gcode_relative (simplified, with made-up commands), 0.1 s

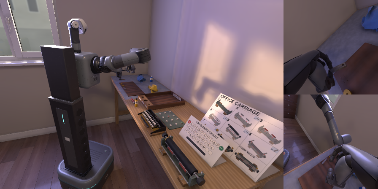R 465 -256 234, 0 -1 -100, 44 90 -1, 9, tips 17 28 107, 26 64 109, 6 44 75, -13 40 67. L 713 -1 50, -1 1 -100, -84 -54 0, 0, tips 17 -34 107, 25 -57 109, 6 -44 65, -13 -41 57. Base. Camera -821 -813 630, 86 29 -41, 34 -94 5

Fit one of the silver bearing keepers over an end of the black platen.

T1 G91 G1 X11.0 Y12.8 Z-11.6 A0.0 B0.0 C5.8 S8.7
T2 G91 G1 X-4.9 Y0.1 Z24.4 A0.0 B-0.1 C-1.3 S0.0
